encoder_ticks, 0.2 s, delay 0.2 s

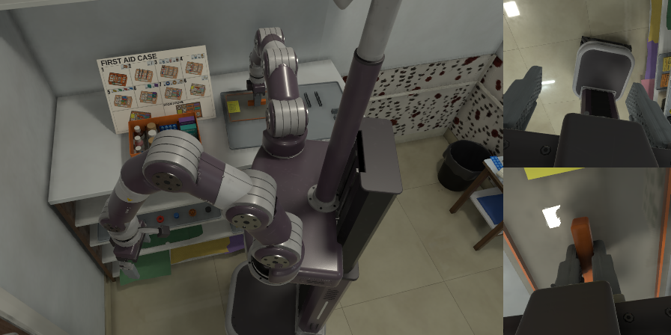R joints 76 64 25 55 0 36 -92, 179 -662 30, 0 1 -100, 27 -96 -1, 15. L joints -1 23 20 108 0 29 1, 419 179 212, 0 0 -100, 0 -100 0, 94. Torso joints 816. Base. Camera 93 567 1168, 5 -60 -80, -99 -11 2
2912,2781,2334,2670,2048,2460,1004,15,2032,2315,2275,3273,2047,2377,2065,94,816,0,0,2048

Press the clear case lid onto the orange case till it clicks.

2912,2713,2341,2714,2048,2478,1004,6,2033,2315,2276,3273,2048,2377,2063,94,816,0,0,2048
